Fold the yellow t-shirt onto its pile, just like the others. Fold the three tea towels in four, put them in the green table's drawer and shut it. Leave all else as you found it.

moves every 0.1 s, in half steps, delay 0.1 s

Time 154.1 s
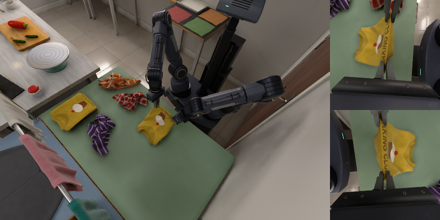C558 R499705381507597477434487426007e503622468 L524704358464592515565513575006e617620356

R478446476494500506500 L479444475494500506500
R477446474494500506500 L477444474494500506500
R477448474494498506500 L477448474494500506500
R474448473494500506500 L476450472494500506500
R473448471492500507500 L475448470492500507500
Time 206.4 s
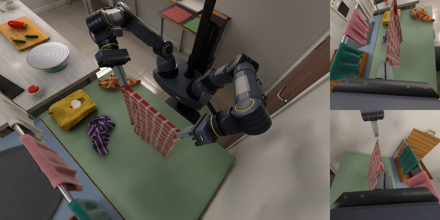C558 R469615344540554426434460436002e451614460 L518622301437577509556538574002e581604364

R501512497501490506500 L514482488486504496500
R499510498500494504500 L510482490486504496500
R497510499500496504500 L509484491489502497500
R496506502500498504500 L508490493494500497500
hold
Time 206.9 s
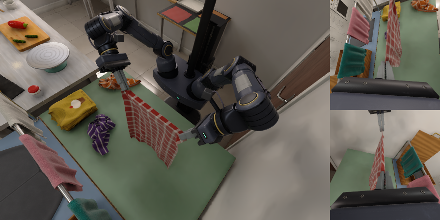C558 R470618342543555428440458432002e450616457 L520618298440580503560542568002e578606363

hold
hold
hold
hold
hold
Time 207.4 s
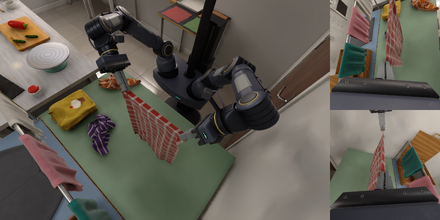C558 R470618342543555428441458432002e450616457 L520618298440580503560542568002e578606363

hold
hold
hold
hold
hold
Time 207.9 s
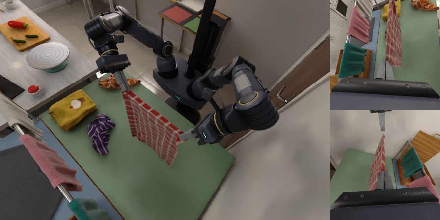C558 R470618342543555428441458432002e450616457 L520618298440580503560542568002e578606363

hold
hold
hold
hold
hold
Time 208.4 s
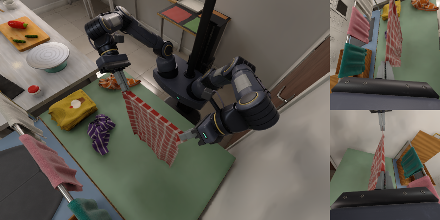C558 R470618342543555428441458432002e450616457 L520618298440580503560542568002e578606363

hold
hold
hold
hold
hold
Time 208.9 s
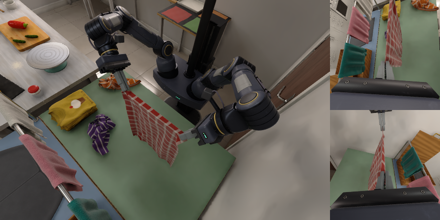C558 R470618342543555428441458432002e450616457 L520618298440580503560542568002e578606363

hold
hold
hold
hold
hold
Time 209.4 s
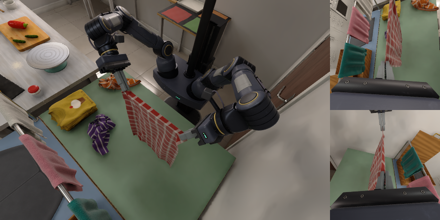C558 R470618342543555428441458432002e450616457 L520618298440580503560542568002e578606363

hold
R478504485497504511500 L487502480490500507500
R461508462491506521500 L468506458483500514500
R451512447487508526500 L457512446480500518500
R451512447487508526500 L455512447480498518500
R454512452487508526500 L458512452478498519500
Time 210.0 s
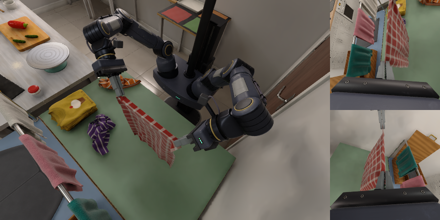C558 R463620334534555424445446437002e451618450 L513620290433574496556554563002e577608360

R457516455487508526500 L462516455480498518500
R464526463488508520500 L467524461484500516500
R471534472492506514500 L477534469488500511500
R485540490 L489540488496498505500
R499542507503502501500 L506540506502498499500
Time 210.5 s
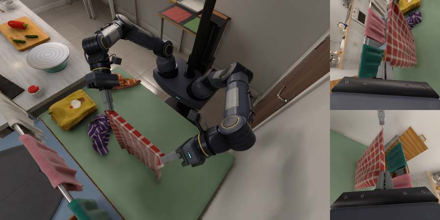C558 R455627323522552417452432445002e450621446 L504627280425565486549568555002e577609359

R516540525506500494500e484504525 L522540524504498495500
R528540539510500493500e484498534 L533540536508500493500
R533538548510502493500 L539538543510500493500
R536538549510502493500 L542538543510500490500
R536538549511500492500 L543540545510500490500
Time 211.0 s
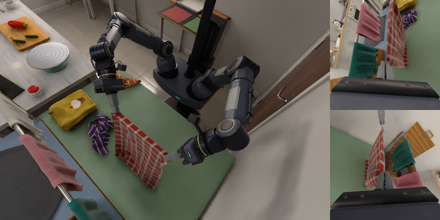C558 R461637330525555420449438441002e447619455 L510637287428569490552562559002e584603365

R537540548511500492500 L542540548510500490500
R536540549511502492500 L541540546510500493500
R536540549511502492500 L544540547510500493500
R536538549510500493500 L543538545510498493500
R537540548510500493500 L543538545510498490500
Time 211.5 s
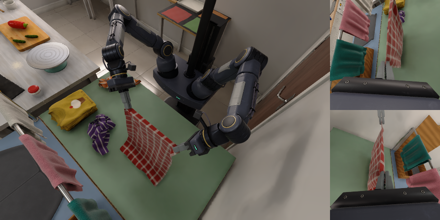C558 R471647341529560426444447436002e447616464 L520648298434575496556553563002e591599373

R537540548511502492500 L541538546510500490500
R537540548511502492500 L543540545510500490500
R538540550511500492500 L544542547510500493500
R538540550511500492500 L544540547510500493500
R536538549511500492500 L541536546510500490500
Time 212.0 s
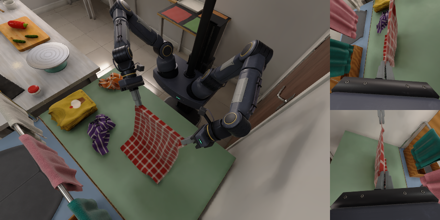C558 R481658352534564431441457432002e448614471 L530658309439579502559544568002e597597379

R538538550511500492500 L542536548510500490500
R538534550510502493500 L545534549510498490500
R539532552510502493500 L545534549511498492500
R540532553511500492500 L546532550511500492500
R539532552511500492500 L545530549509500491500
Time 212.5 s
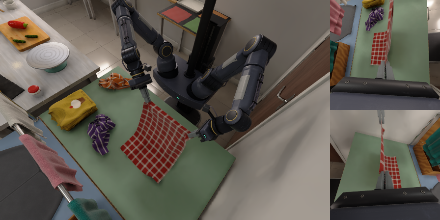C558 R491667364538566436438467429002e450611477 L540667321445583509562533571002e601595386

R539532552511500492500 L545530549509500491500
R543532554511500492500 L546532550510500490500
R543532554511502492500 L546532550510500490500
R541532551511502492500 L545530549511498492500
R542532552511500492500 L546532550511498492500
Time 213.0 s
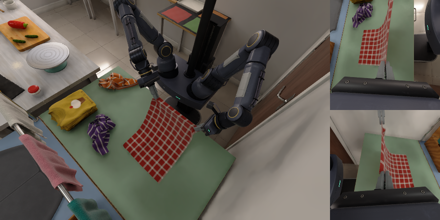C558 R501675376543569442436478427002e453609481 L550675333452586516564522573002e604594392

R540532553511500492500 L546530550510500490500
R540530553510500493500 L546530550509500491500
R537528548510500493500 L542528548510500493500
R524520532 L528518530506500494500
R510510518 L512508514
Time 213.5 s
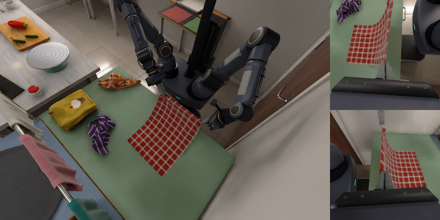C558 R511682388548570447435488425002e454609483 L560683344458588523565512575002e607594396

hold
hold
hold
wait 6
R496500502504502500500 L500500500502500499500
R486508487511504499500 L488506486506502494500
